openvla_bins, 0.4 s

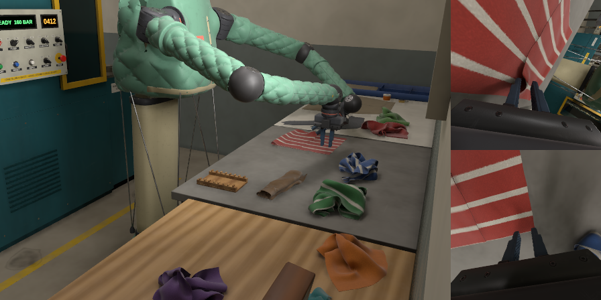R 427 -28 1817, -2 95 32, 86 18 -47, 23. L 434 -93 2059, -77 60 21, -63 -74 -24, 21. Base. Camera 1393, 2 -95 -32

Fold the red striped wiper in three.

128 128 128 128 128 128 54 128 129 128 128 128 128 28 128 128 128
